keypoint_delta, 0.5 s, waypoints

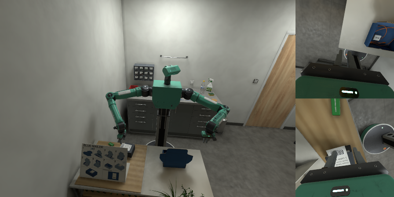R -245 1120 1055, 1 100 0, 34 0 94, 54. L 571 979 933, 1 100 9, -100 0 5, 16. Base. Camera 2122, 1 49 87, 100 -2 0

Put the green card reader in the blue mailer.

R358525537486500507510499495 L499500500 B500500500
